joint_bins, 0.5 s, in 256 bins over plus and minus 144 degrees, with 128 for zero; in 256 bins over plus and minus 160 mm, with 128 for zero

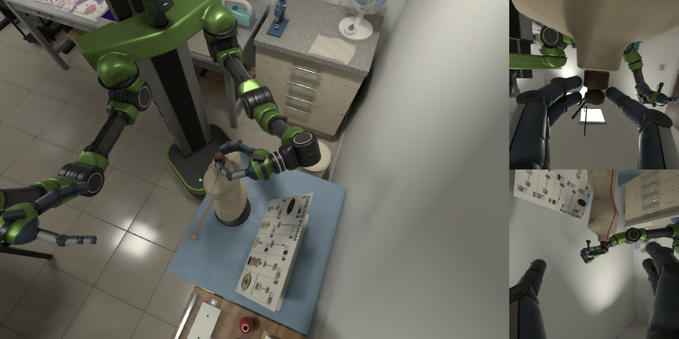R joints 51 85 70 77 -103 -139, 554 -486 1328, 23 85 -47, -97 22 -9, 126, tips 0 -73 146, 12 72 147, -12 71 147. L joints -14 90 33 83 -95 -156, 607 -133 1273, -81 -55 -21, 57 -82 0, 30, tips 0 24 145, 12 -24 147, -12 -23 147. Torso joints 392. Base. Camera 928 -276 1921, -33 27 -91, 62 79 1

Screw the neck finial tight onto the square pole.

128 128 128 128 128 128 255 128 128 128 128 128 128 128 128 128 129 120 147 124 132 139 66 128 129 129 128 128 128 128 128 128 128 128 128 128
